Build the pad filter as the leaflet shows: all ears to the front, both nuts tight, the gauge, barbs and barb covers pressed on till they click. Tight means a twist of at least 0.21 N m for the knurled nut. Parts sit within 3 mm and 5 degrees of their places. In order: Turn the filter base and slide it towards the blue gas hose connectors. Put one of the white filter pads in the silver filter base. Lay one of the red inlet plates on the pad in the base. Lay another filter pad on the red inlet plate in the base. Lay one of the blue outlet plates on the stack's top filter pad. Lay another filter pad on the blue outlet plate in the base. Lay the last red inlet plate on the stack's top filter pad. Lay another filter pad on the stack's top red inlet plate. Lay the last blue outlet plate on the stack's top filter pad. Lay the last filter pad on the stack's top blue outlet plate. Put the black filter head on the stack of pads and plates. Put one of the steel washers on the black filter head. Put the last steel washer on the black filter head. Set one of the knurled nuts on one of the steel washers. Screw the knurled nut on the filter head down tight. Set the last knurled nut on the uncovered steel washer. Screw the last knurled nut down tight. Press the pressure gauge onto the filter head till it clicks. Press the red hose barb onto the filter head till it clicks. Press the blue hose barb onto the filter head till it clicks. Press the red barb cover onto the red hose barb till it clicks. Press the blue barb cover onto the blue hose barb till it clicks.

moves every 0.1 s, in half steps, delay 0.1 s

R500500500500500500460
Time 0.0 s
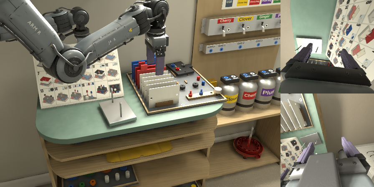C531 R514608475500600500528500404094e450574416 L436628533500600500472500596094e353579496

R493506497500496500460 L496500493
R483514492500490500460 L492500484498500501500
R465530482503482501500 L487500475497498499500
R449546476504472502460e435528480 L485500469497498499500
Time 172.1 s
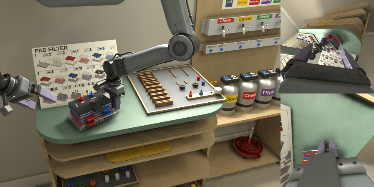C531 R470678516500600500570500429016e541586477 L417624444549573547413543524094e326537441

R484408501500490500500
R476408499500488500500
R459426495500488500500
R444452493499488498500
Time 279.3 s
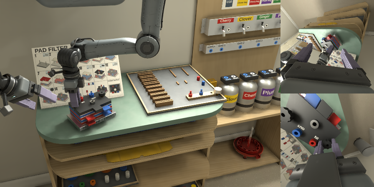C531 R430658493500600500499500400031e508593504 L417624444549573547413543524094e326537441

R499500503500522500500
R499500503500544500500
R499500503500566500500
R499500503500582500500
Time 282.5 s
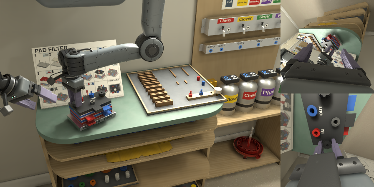C531 R430658493500600500566500425031e509593495 L417625444549573547413543524094e326537441

R500500500500570500500e501500502
R500500500500552500500
R501500502500530500500
R498500501
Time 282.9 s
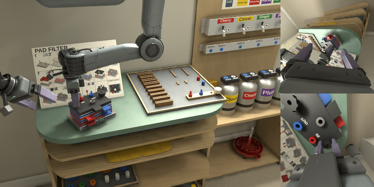C531 R430658493500600500520500402031e509593495 L417624444549573547413543524094e326537441

hold
hold
R498500501500502500511
hold
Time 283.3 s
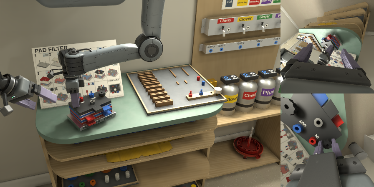C531 R430658493500600500516500401031e509593494 L417624444549573547413543524094e326537441

hold
hold
R502500499500496500500
R502500499500478500500
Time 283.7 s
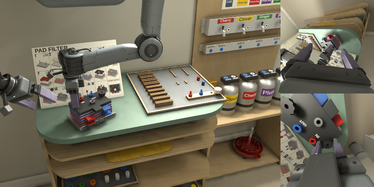C531 R430658493500600500515500401042e509593494 L417624444549573547413543524094e326537441

R500500500500456500500
R501500502500434500500
R500498500500418500500
R500498500500412500500
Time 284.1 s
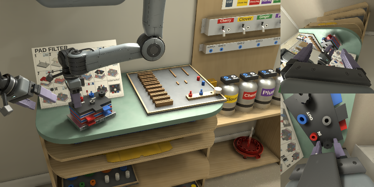C531 R430658493500600500552500415042e511593496 L417624444549573547413543524094e326537441

R500500500500414500500
R500500500498430501500
R500500500498452501500
R499498498500476500500
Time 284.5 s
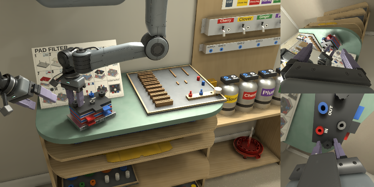C531 R430658493500600500591500457042e515593499 L417624444549573547413543524094e326537441

hold
R500500500
R500500500500500500460
R500500500500500500460
R500500500500500500460
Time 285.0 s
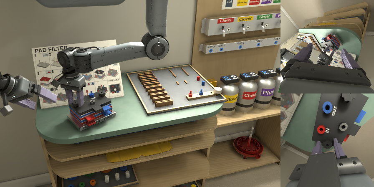C531 R430658493500600500593500464042e515593499 L417624444549573547413543524094e326537441

hold
R500500500500500500466
hold
R500500500500506500500
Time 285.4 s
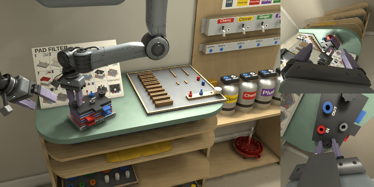C531 R430658493500600500593500464031e515593499 L417624444549573547413543524094e326537441

R500500500500522500500
R500500500500544500500
R500500500500568500500
R500500500500584500500
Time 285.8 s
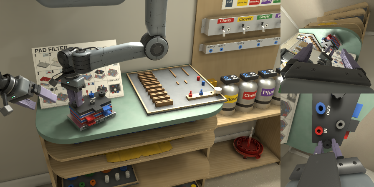C531 R430658493500600500582500443031e514593499 L417624444549573547413543524094e326537441

R500500500500590500500
R500500500500588500500
R498500501500574500500
R498500501502552499500
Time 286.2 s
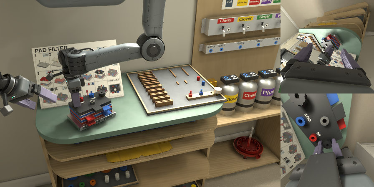C531 R430658493500600500539500408032e510593496 L417624444549573547413543524094e326537441

R498500501502528499500e497500502
R501500502
hold
hold
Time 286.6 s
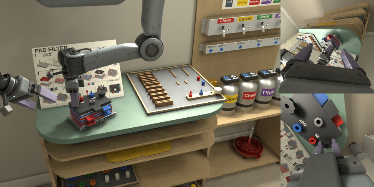C531 R430658493500600500516500401031e509593495 L417624444549573547413543524094e326537441

R501500502500502500512
hold
hold
hold
R500496500
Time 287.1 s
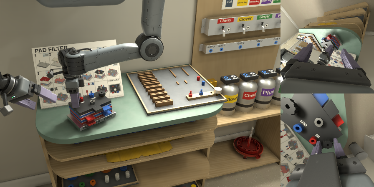C531 R430658494500600500515500401043e509593495 L417624444549573547413543524094e326537441

R503482501500498500500
R512470504500494500500e513502561
R535462513500482500500e542500577
R560462519500470500511
